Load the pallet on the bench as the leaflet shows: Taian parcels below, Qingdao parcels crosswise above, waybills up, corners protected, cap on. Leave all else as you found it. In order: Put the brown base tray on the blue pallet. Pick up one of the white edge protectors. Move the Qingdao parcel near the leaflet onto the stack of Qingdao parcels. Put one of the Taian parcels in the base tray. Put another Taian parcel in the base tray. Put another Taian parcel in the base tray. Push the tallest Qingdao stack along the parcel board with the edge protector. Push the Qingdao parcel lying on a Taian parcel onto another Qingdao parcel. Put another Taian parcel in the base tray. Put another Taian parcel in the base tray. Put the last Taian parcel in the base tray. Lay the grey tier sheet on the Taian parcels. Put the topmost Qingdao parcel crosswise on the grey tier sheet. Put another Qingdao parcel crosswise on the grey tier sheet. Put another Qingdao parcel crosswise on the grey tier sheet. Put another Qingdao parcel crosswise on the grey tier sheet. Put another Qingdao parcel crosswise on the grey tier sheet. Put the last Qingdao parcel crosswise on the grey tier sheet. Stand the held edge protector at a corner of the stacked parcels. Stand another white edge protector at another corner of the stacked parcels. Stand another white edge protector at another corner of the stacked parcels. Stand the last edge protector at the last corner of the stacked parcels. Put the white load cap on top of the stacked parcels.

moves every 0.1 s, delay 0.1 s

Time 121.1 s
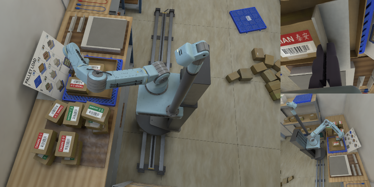C567 R396809430500600502400500507002e444736367

R499517500
R499521500
R502518500
R513511499500501500500
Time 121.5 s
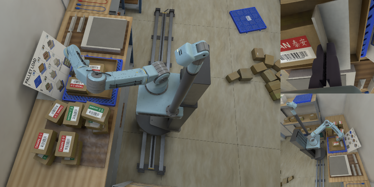C567 R396816430500600502400500507002e442740367

R524504499500502500500e506497489
R529499498500502500500
R529499498500502499500
R528500498500503499500
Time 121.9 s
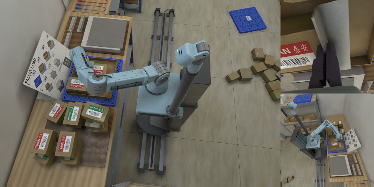C567 R406817430500600502400500510002e446737362

R526500499
R516500499500501500500
R507500500
hold
